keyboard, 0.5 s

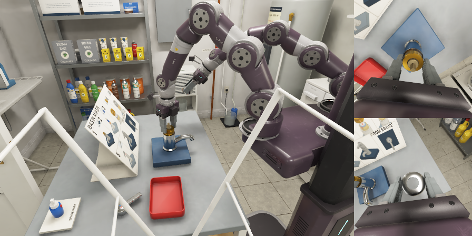R 44 415 1027, -65 75 9, 14 0 99, 54. L -50 496 769, 0 100 0, 69 0 72, 49. Base. Camera 643, -1 50 86, 100 3 0

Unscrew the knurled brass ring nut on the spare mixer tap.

R> x10 L> z13
